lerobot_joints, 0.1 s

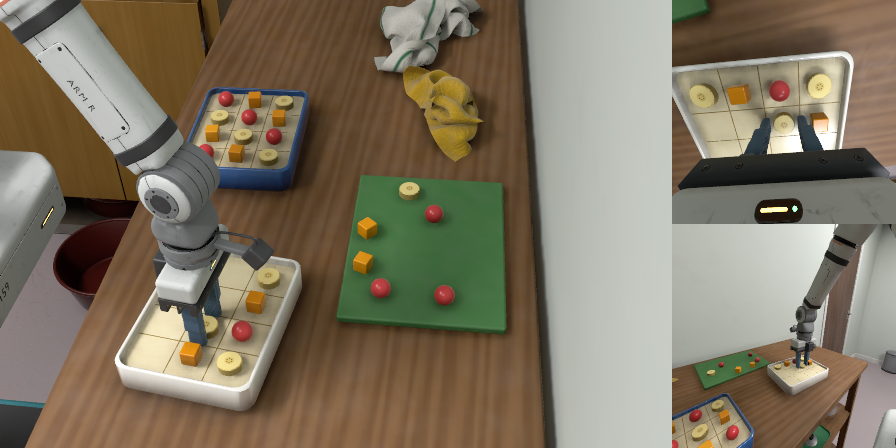R joints 14 24 123 0 34 -6, 477 -103 50, -1 0 -100, -13 -99 0, 38. Torso joints 494. Base. Camera 756 -776 840, -12 74 -67, 99 13 -3
{"j1.pos": 13.8, "j2.pos": 24.1, "j3.pos": 122.9, "j4.pos": -0.1, "j5.pos": 33.5, "j6.pos": -6.2, "grip.pos": 35, "t1.pos": 493.5, "forward.pos": 0.0, "left.pos": 0.0, "turn_left.pos": 0.0}

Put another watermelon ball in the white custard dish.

{"j1.pos": 13.8, "j2.pos": 23.5, "j3.pos": 122.8, "j4.pos": -0.1, "j5.pos": 34.1, "j6.pos": -6.2, "grip.pos": 35, "t1.pos": 493.6, "forward.pos": 0.1, "left.pos": 0.0, "turn_left.pos": 0.0}
